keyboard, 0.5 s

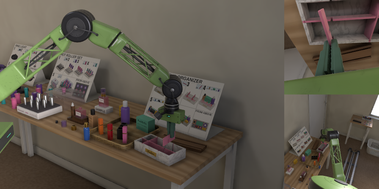R 128 661 1421, 0 100 0, -81 0 58, 3. Base. Camera 745, 0 31 95, 100 0 0

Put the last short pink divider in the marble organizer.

> a9 f10 s6 e10 x3
